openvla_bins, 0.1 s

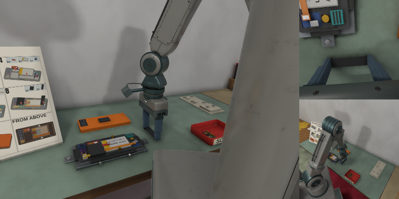R 6 103 626, -4 94 34, -46 -32 83, 70. Base. Camera 325, 5 -94 -34

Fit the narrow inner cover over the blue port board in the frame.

128 127 128 128 128 128 142 128 128 128
